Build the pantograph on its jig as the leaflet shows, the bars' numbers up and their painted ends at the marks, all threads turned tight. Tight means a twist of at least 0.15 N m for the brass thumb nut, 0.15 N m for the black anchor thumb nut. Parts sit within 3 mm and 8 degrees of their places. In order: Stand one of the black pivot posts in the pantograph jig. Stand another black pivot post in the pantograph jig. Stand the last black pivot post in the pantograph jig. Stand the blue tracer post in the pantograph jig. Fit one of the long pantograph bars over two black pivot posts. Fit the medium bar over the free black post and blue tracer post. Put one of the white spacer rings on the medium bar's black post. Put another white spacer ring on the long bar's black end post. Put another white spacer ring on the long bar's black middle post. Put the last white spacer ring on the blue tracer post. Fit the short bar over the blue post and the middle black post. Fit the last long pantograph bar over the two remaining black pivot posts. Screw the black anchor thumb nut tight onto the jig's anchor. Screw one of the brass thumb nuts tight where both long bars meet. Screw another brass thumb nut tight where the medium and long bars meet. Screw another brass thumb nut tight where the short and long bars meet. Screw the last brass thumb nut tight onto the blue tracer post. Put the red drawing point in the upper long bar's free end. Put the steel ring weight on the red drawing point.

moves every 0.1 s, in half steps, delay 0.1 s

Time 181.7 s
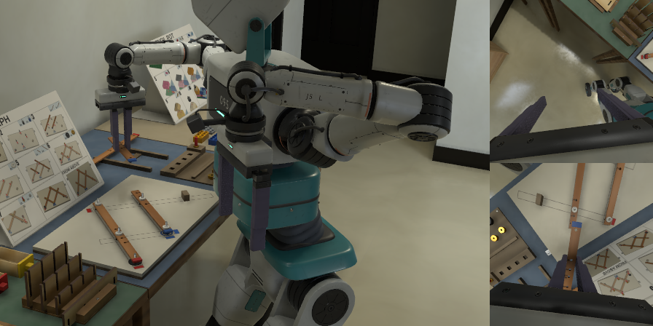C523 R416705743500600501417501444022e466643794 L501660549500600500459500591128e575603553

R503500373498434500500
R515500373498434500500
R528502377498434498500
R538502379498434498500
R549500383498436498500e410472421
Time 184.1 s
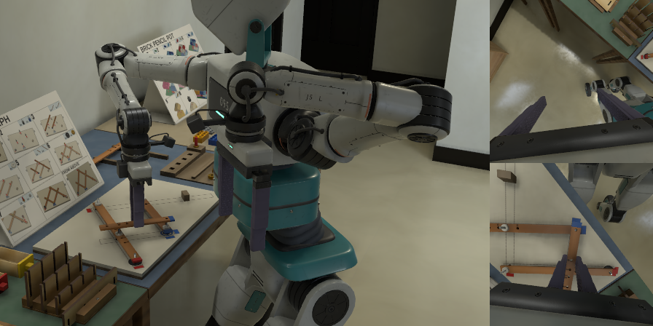C523 R438723674500600500534500406022e414640743 L501660549500600500459500591128e575604553

R500504500
R500506500
R500510500
R500510500
R500510500
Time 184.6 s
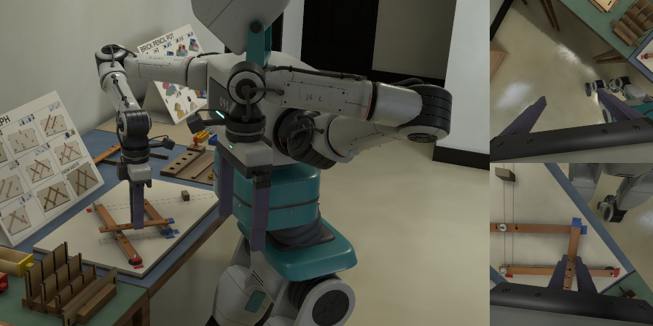C523 R438725674500600500534500406022e414641743 L501660549500600500459500591128e575604553

R500512500e499500496
R500512500
R500508500
hold
hold
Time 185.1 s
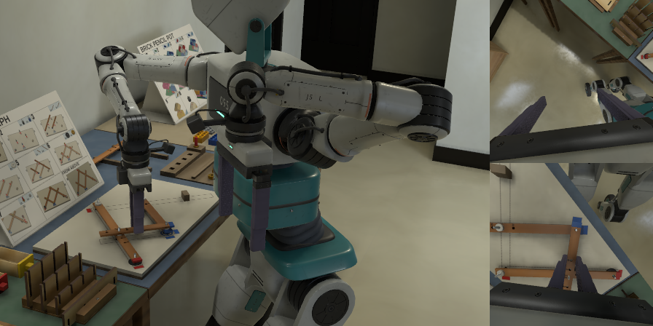C523 R438727674500600500534500406022e414642743 L501660549500600500459500591128e575603553

hold
R500500500500500500514
hold
hold
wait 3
R500488500
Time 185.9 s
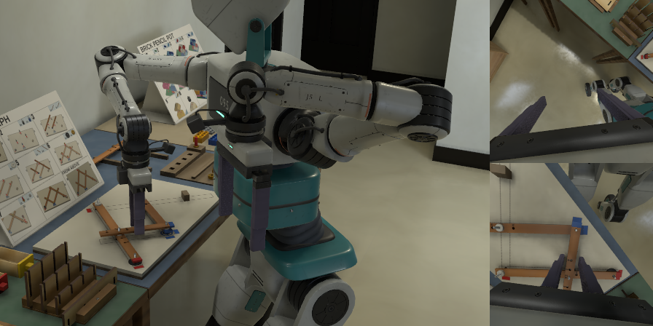C523 R438727674500600500534500406036e414642743 L501660549500600500459500591128e575603553

R498470500
R495450507500504500500
R491440518500508500500
R477454541500520500500
R461476564500532498500
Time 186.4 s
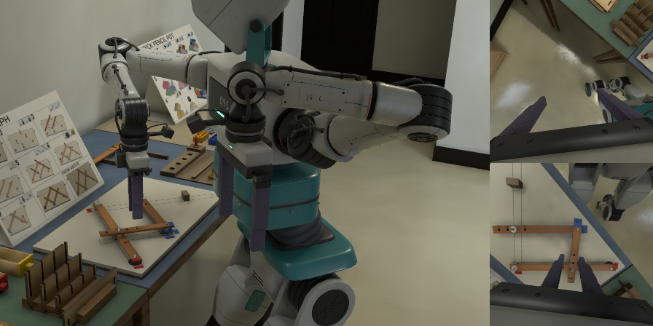C523 R436716677499600500530500405036e415637747 L501660549500600500459500591128e575603553

R447492587500544498500
R440498601502550500500
R439500611502554500500
R446500616502556500500
R457502620502558502500
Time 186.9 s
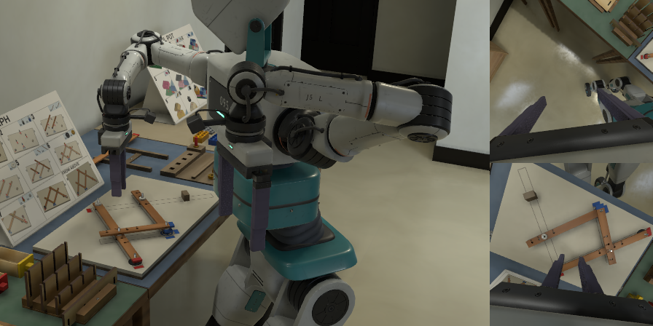C523 R421714703501600499485499401036e433638774 L501660549500600500459500591128e575603553

R468502622502558502500
R481500626502556500500
R493500627502556500500
R506500627502556502500e613520538 Le502500500
R513500626502554502500e613526528
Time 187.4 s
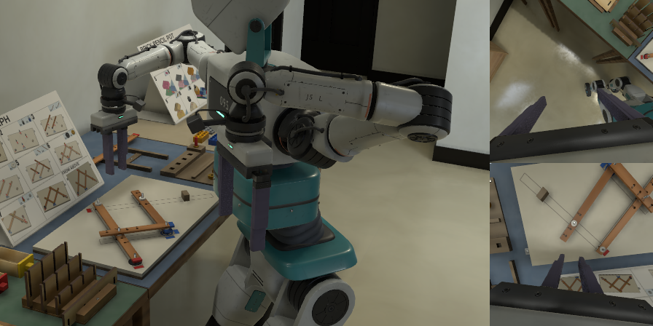C523 R415715737500600499436500423036e462641792 L501660549500600500459500591128e575603553

R517500623502554500500
R515502625502554500500
R505500625502556500500e570510503
R495500625502558500500e545510500
R477500624502558500500e512504500
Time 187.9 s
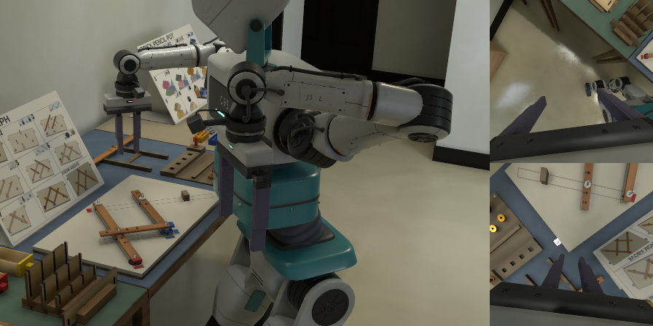C523 R419715771500600499406500466036e488646797 L501660549500600500459500591128e575603552

R459500620502556500500e484496501
R444500612502556500500e455494500
R434500606502554500500e436496498
R436506591502548502500
R443514576504540501500
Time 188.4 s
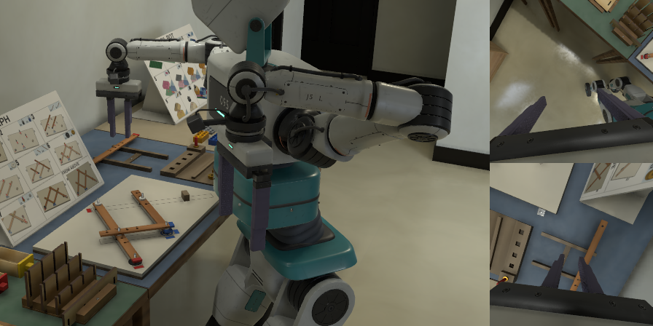C523 R406715802501600498402501518036e482646797 L501659549500600500459500591128e575603552

R457530553504528501500
R471544532504516501500
R484540513502506502500
R493526503
R498512500
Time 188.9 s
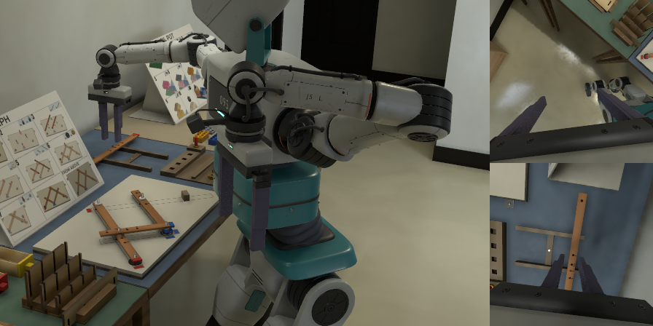C523 R399724813501600499407501537036e470644795 L501660549500600500459500591128e575603552

hold
hold
hold
hold
R496510501
R494522501
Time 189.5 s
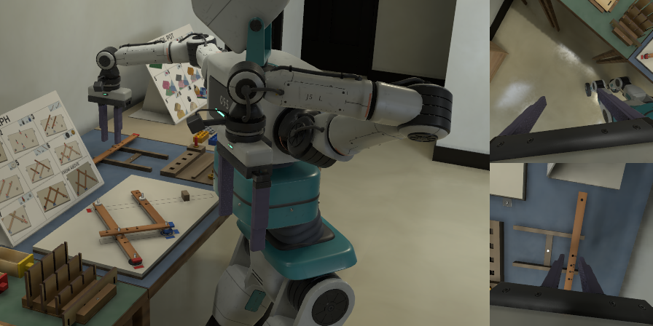C523 R398725813500600500407500536036e470644795 L501660549500600500459500591128e575603552

R494536501
R496542501500502500500
R498534500
R500522500
R502510500
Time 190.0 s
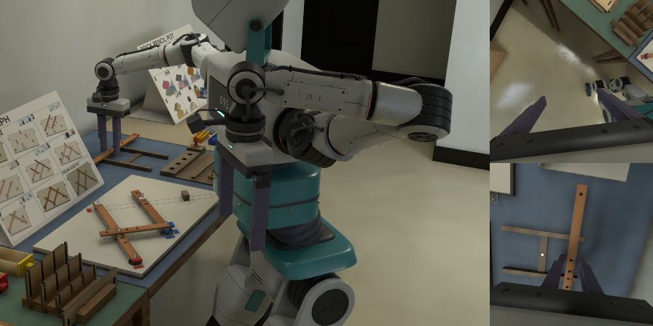C523 R397734813500600500407500537036e466644794 L501660549500600500459500591128e575603552

hold
R500500500
R500500500500500500465
hold
R500500500
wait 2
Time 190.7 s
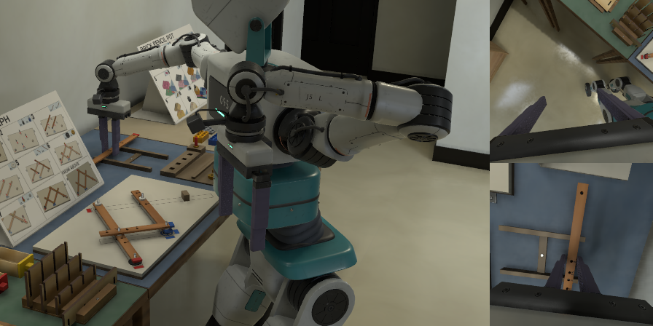C523 R397735813500600500407500537021e466644794 L501660549500600500459500591128e575603552

hold
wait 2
R500488500
R500472500
R500450500e519504505
R500432500e519504505
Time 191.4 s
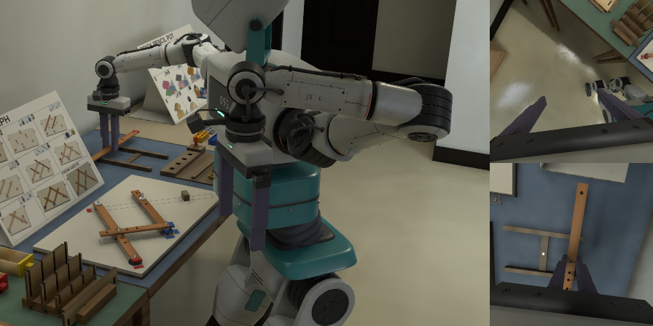C523 R397730813500600500407500537022e467644794 L501660549500600500459500591128e575603552

R500430500e511504502
R500438498
R500456500
R500474500
R500488500
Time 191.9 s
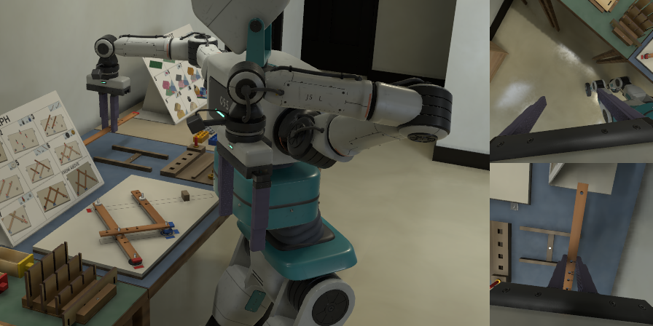C523 R397715813500600500407500537022e470644795 L501660549500600500459500591128e575603552

hold
hold
B499500500
B490500500
B476500500
B463500499
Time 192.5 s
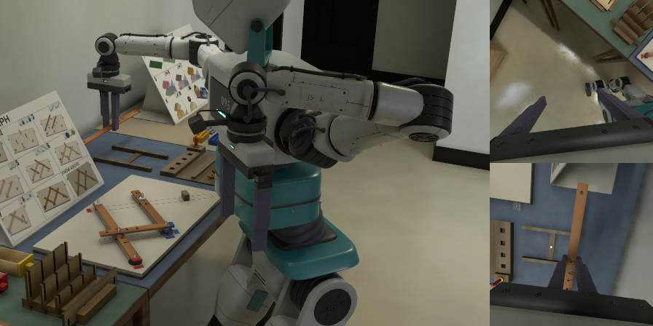C523 R399714814501600500407500537022e471644795 L503660550500600500459500591128e577603553

B460500499
B468500500
B484500500
hold
hold
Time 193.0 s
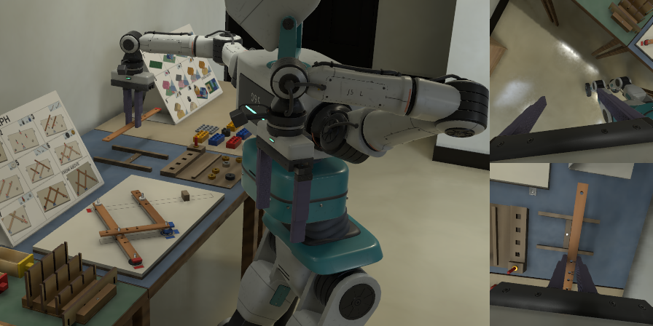C523 R415714821500600500407500537022e487644802 L518659556499600500459500591128e592603560

hold
hold
hold
hold
R500488500
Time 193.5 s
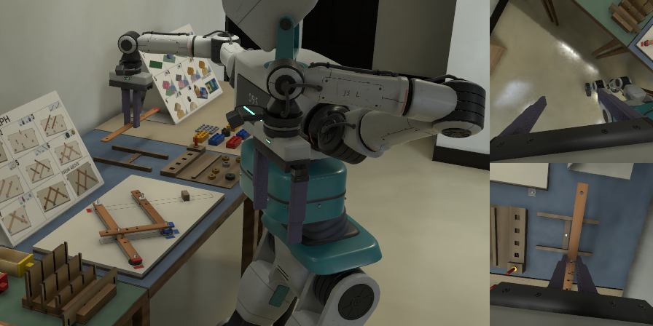C523 R414714821500600500407500537022e487644802 L517660556500600500459500591128e591603560

R502474498
R506472489500494500500
R512476475500488500500
R523486451500476498500
R533496427500464498500
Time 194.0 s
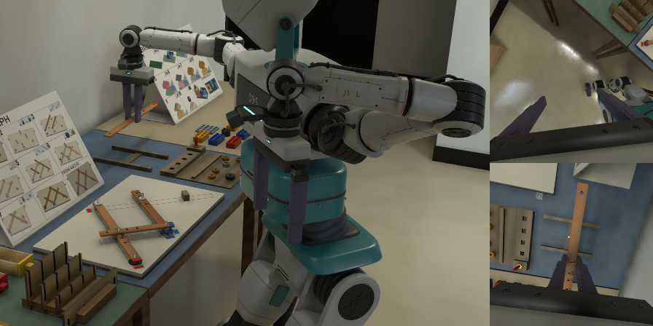C523 R416708817500600500405500531022e489644803 L517660556500600500459500591128e591603560

R541500407500454500500e546512506
R549500393498446500500e545514504
R552500386498444498500e541510502
R552500386497444496500e527504501
R552500386497442496500e518504501
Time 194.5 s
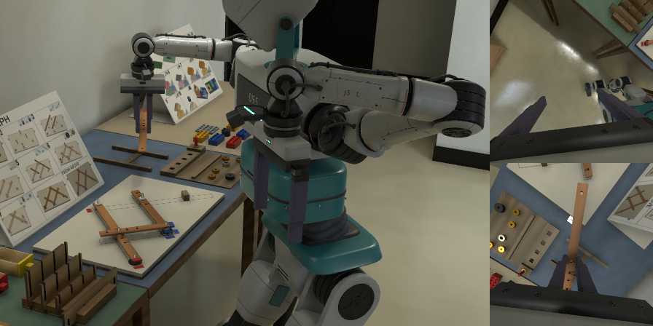C523 R428708790499600502401500485022e501647804 L517660556500600500459500591128e591603560

R551500384498442498500e510504500
R551500384498442498500
R551502384498440498500
R543502382496430499500e465496498
R533500384497422496500e436492498
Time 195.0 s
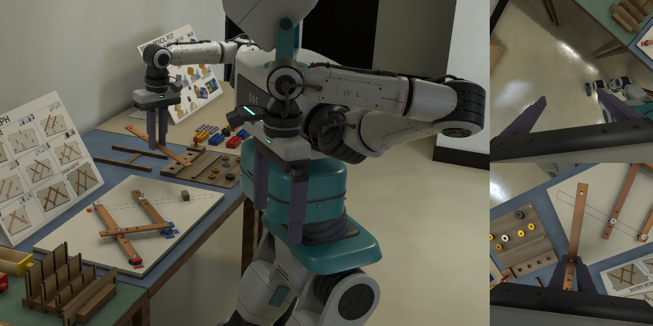C523 R442708759499600501425500434022e502646804 L517660556500600500459500591128e591603560

R516500393498416498500e417486491
R504502404498412498500
R496504413498410498500
R490510425498412498500
R488530437498426500500
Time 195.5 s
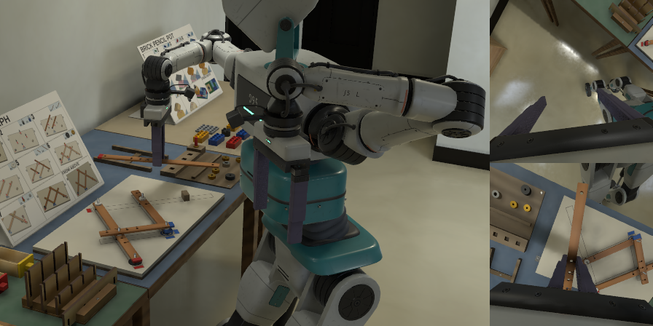C523 R444708732500600501497501400022e480642800 L517659556500600500459500591128e591604560

R491552451498444500500
R494562471498464500500
R495558487498482500500
R499544494
R500526498
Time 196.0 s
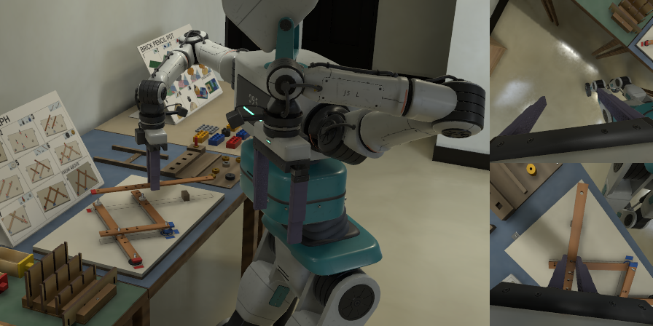C523 R442723723501600500535500406022e464642793 L517660556500600500459500591128e591604560

R500512500
hold
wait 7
R500502500
R500504500
R500508500
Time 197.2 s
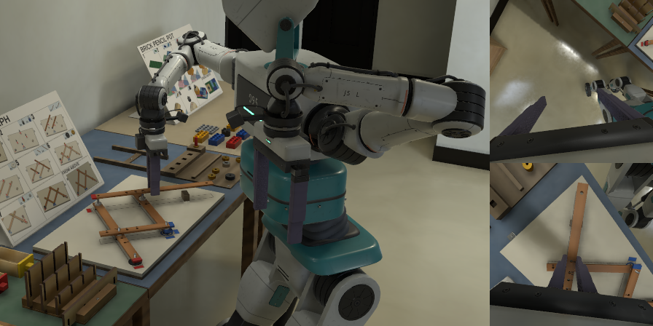C523 R442725723500600500535500406022e464642793 L517660556500600500459500591128e591604560

R500510500
R500510500
R500510500
R500510500
R500512500
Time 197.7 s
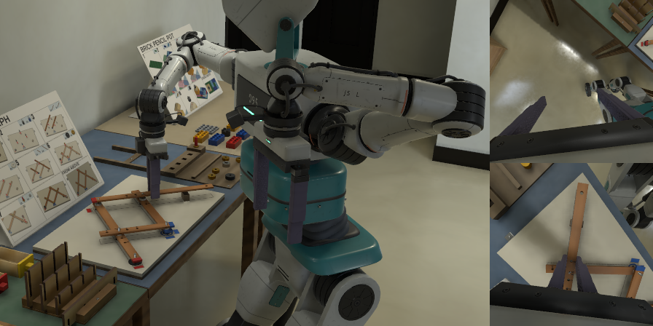C523 R442727723500600500534500406022e464642793 L517660556500600500459500591128e591604560

R500510500
hold
hold
R500500500500500500514
hold
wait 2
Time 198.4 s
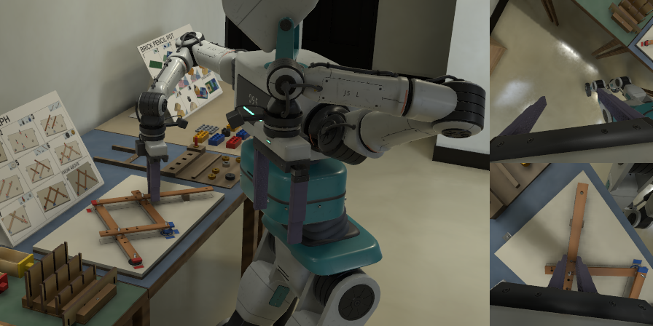C523 R442729723500600500535500406022e463643793 L517660556500600500459500591128e591604560

hold
hold
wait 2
R500492500
R500480500
R500462500
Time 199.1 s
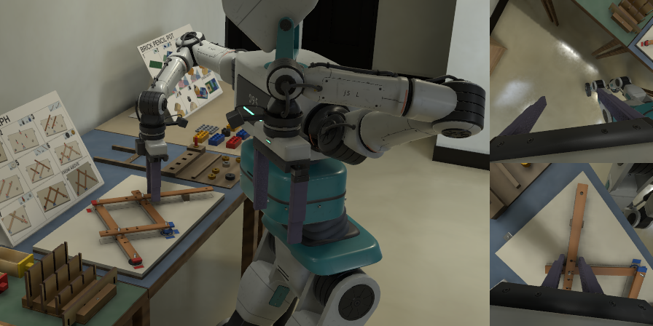C523 R442728723500600500534500406036e463642793 L517660556500600500459500591128e591604560

R500448500
R500448500
R500456500
R500470500
R500482500
